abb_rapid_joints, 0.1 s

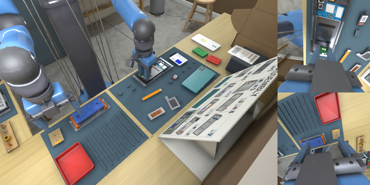R joints -1 3 106 0 -109 1, 448 -206 136, 0 0 -100, 0 -100 0, 94. L joints -11 -10 101 0 -92 109, 367 160 36, -1 0 -100, 99 13 -1, 27. Torso joints 810. Base. Camera 795 -123 581, -52 30 -80, 55 84 -4
T_ROB_R: MoveAbsJ [-1.5,2.9,106.0,0.0,-108.9,1.5], vmax, fine, tool0;
T_ROB_R: g_MoveTo 94.0;
T_ROB_L: MoveAbsJ [-10.9,-9.6,101.1,0.0,-91.8,108.7], vmax, fine, tool0;
T_ROB_L: g_MoveTo 27.4;
Set_torso [810.0];
Set_base [0.0,0.0,0.0];

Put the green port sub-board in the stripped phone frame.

T_ROB_L: MoveAbsJ [-11.2,-9.5,100.4,-0.1,-91.1,108.6], vmax, fine, tool0;
T_ROB_L: g_MoveTo 25.0;
Set_base [-0.1,-0.1,0.0];
